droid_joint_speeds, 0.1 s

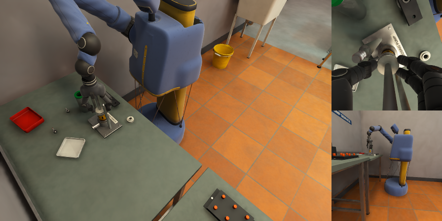R joints 133 0 -106 108 -60 35 46, 550 221 932, -1 0 -100, -91 41 1, 40, tips 0 -31 176, 15 31 178, -15 31 178. Torso joints 448. Base. Camera 705 942 1697, -42 -50 -76, -79 61 4

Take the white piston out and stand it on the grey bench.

[0.23, 0.05, 0.11, -0.15, -0.14, 0.33, -0.15, 0.84, 0.000, 0.000, 0.000, 0.000, 0.000, 0.000, 0.000, 0.000, 0.000, 0.007, 0.000, 0.000, 0.00]
